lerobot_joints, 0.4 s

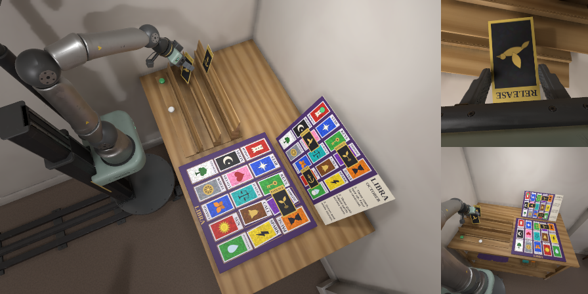R joints 6 -5 29 121 -17 36 23, 472 146 1008, 53 0 -85, -18 98 -12, 67. Torso joints 391. Camera 301 -595 1860, 16 35 -92, 91 -41 0
{"j1.pos": 5.7, "j2.pos": -5.2, "j3.pos": 29.0, "j4.pos": 120.7, "j5.pos": -17.4, "j6.pos": 35.7, "j7.pos": 23.1, "grip.pos": 61, "t1.pos": 390.7}

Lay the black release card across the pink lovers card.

{"j1.pos": 7.5, "j2.pos": -5.5, "j3.pos": 16.4, "j4.pos": 119.3, "j5.pos": -5.4, "j6.pos": 43.3, "j7.pos": -14.8, "grip.pos": 60, "t1.pos": 390.7}
